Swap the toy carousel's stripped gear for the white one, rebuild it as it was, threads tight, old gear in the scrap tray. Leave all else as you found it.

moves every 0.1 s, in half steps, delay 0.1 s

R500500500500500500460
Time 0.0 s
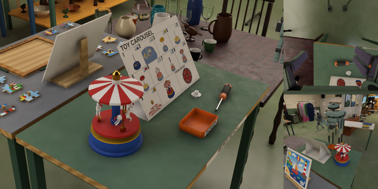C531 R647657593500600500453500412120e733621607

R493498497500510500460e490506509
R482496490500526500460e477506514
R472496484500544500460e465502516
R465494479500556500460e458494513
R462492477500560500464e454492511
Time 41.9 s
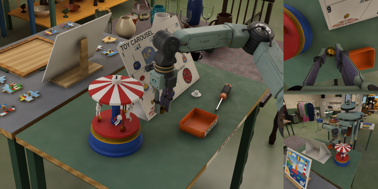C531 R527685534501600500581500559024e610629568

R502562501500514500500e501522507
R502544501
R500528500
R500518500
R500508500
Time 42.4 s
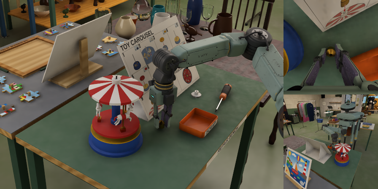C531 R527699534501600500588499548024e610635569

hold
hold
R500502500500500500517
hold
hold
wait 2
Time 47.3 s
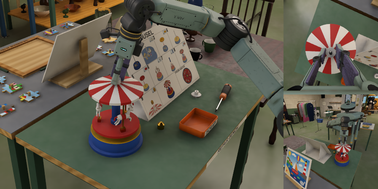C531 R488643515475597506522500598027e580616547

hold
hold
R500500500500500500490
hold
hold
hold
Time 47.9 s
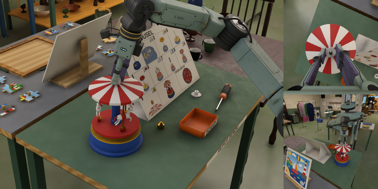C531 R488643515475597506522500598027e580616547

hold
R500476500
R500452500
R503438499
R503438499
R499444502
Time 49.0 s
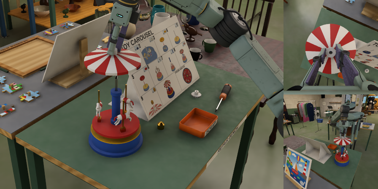C531 R484618520475597505522500598027e574607535

R446516566502506501500
R442542571501506503500
R443566569501506503500
R448582563502506501500
R452592552502506501500
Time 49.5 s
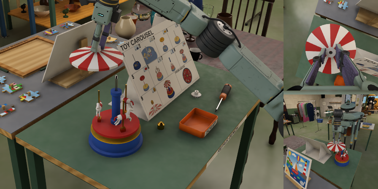C531 R469628538476597506526501597027e563612526

R454600543502506501500
R458602537502506501500
R460606529502506501500
R464608519501504503500
R465612511499504502500
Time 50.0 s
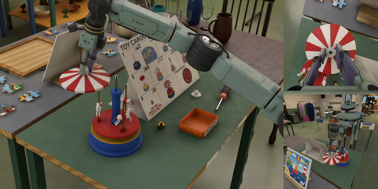C531 R458655548476597508531499595027e556626528

R468614504
R474610495500502500500
R483596493
R492578494
R496558498
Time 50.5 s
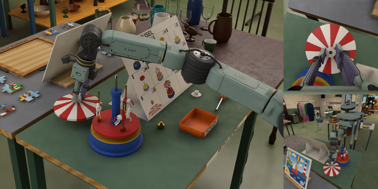C531 R451684548476597509533500594027e554640532

R498540499
R500526500500502500500
R501514498
R501508498
R500502500
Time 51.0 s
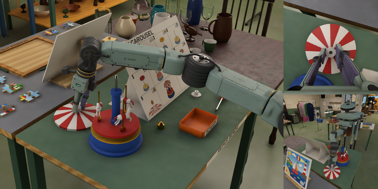C531 R451693548476597509534500594027e555645535

hold
hold
R500502500500500500517
hold
hold
hold
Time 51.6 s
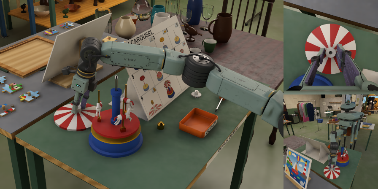C531 R451693548476597509534500594038e555645535

hold
hold
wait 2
R505480498
R510460496500500500508
R516444494
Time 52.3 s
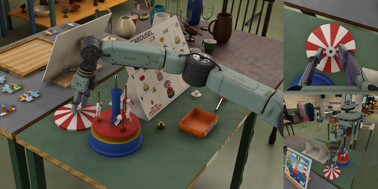C531 R451690547476597509534500594044e555644536

R520436489500498500500
R526422479
R532410466501496503500
R533404458500496504500
R534408451500496504500
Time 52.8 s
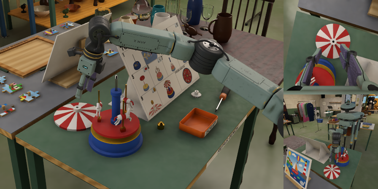C531 R458669541474596509532500595052e561634539

R534414445502494505500
R537418442502494510500e534464517
R548430438503494512500e543472527
R557446437503494514500e544490536
R570464443503492514500e550502545
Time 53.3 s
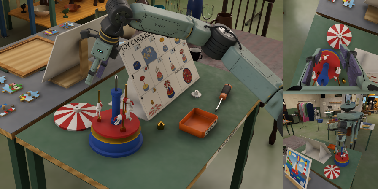C531 R470648525464593510527499596052e571623544

R581482452503494512500
R585494464502496510500
R579502472500496506500
R556506485499496502500
R534508492
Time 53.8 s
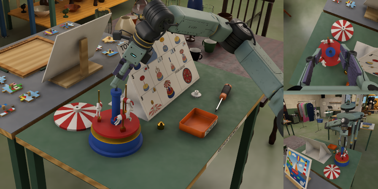C531 R490644515454588511522499597052e587622556

R515506495
hold
hold
hold
R492516503
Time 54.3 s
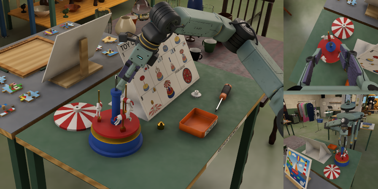C531 R493645514455588510522500598052e590623557

R485532505
R482538506
R483534504
R486528503499500502500
R490522502
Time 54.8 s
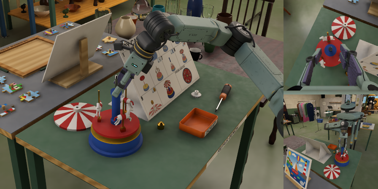C531 R490653515455589510522500598052e588626558

R495512502
hold
hold
R500498500500500500476
hold
R500500500
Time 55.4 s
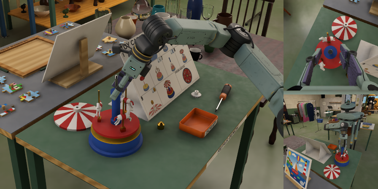C531 R489655515454588510522500598051e587627559

hold
hold
hold
hold
hold
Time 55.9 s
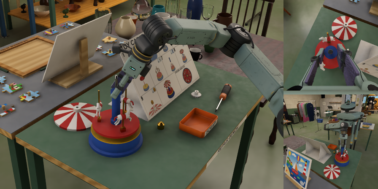C531 R489655515454588510522500598035e587627559

R500500500500500500490
hold
hold
hold
hold
R500476500
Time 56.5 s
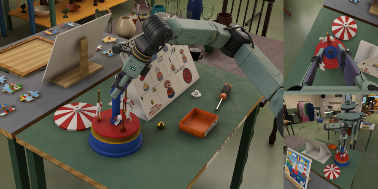C531 R489655515454588510522500598035e587627559

R500452500
R501432498
R500422500e491470479
R500418500
R500416500
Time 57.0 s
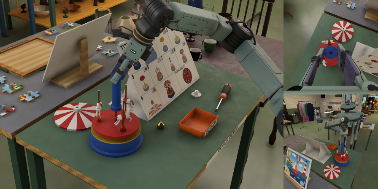C531 R489637515454588510522500598035e586620554

R501416498500500500500
R501416498
R500422500e478482471
R500426500e471488470
R499440502
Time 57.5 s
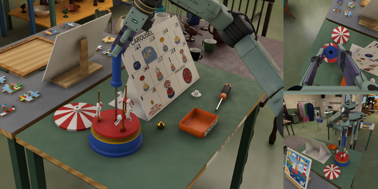C531 R489616515454588509521501598035e583613547

R498452499
R492460494
R482470486500502500500
R463488474500508500500
R446510462502512501500
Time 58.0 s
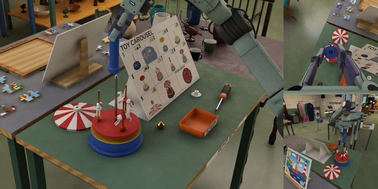C531 R486605513455589510523501597035e579607539

R434538455502516501500
R428564454501518503500
R432584460499520502500
R442592467499520502500
R448600474499520502500e459546489
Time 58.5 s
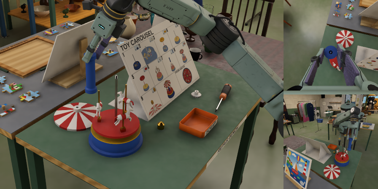C531 R468620502457589518539500592035e566609527

R455604479500518500500e462550493
R461610484500518500500
R467610486499520502500
R472610488499520502500
R476606490500518500500
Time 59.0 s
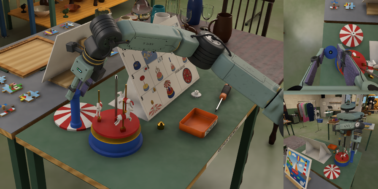C531 R457650497461588526555500583035e556622525

R485592494500514500500
R493574495500508500500
R498556499500504500500
R498540499
R500528500
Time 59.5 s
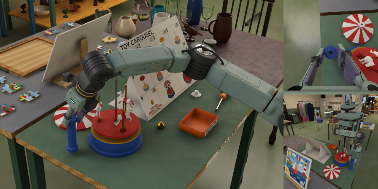C531 R454671496463588529563500578035e552632525

R500516500
R500508500
hold
hold
R500502500498500499517
hold
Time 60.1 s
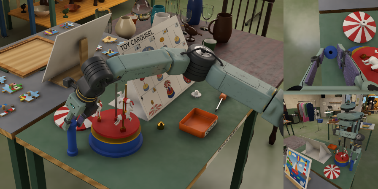C531 R454674495463588529563500578035e552634526

hold
hold
hold
hold
hold
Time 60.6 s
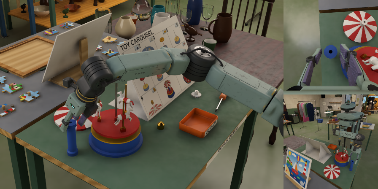C531 R454674495464589529563501578052e552634526

hold
R509480493
R519460486502500501493
R529444482
R542434483
R561426484501498503500
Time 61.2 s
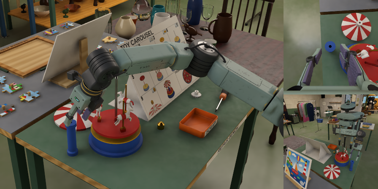C531 R459665492463588529563500578052e553629526

R579422488503498503500
R594426498505498504500e550458541
R603438509506496507500e559466551
R607456524508496508500e571472563
R611474536510498508500e578482568
